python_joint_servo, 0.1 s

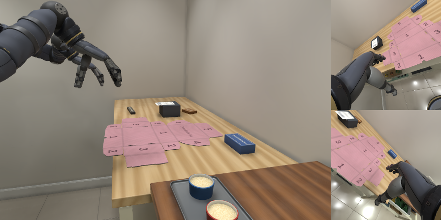R joints 32 51 -20 130 44 -97 42, 478 -266 274, 0 0 -100, 100 0 0, 96, tips 15 -12 123, 21 106 124, 4 106 125, -13 107 122, -28 104 102. L joints 65 37 -73 128 37 -97 79, 467 93 231, 0 0 -100, -100 0 0, 96, tips 15 12 123, 21 -106 124, 4 -106 125, -13 -107 122, -28 -104 102. Torso joints 816. Base. Camera 411 -977 357, 38 89 -25, 92 -39 0
right.servo_j([0.553, 0.890, -0.352, 2.263, 0.776, -1.700, 0.733])
right.gripper.move(0.096)
right.move_thumb(0.015, -0.012, 0.123)
right.move_index(0.021, 0.106, 0.124)
right.move_middle(0.004, 0.106, 0.125)
right.move_ring(-0.013, 0.107, 0.122)
right.move_little(-0.028, 0.104, 0.102)
left.servo_j([1.130, 0.652, -1.280, 2.227, 0.651, -1.700, 1.379])
left.gripper.move(0.096)
left.move_thumb(0.015, 0.012, 0.123)
left.move_index(0.021, -0.106, 0.124)
left.move_middle(0.004, -0.106, 0.125)
left.move_ring(-0.013, -0.107, 0.122)
left.move_little(-0.028, -0.104, 0.102)
torso.move(0.816)
base.move(0.000, 0.000, 0.000)

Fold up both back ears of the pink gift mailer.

right.servo_j([0.558, 0.886, -0.357, 2.252, 0.775, -1.697, 0.728])
left.servo_j([1.130, 0.649, -1.280, 2.217, 0.652, -1.694, 1.373])
base.move(0.003, 0.000, -0.003)
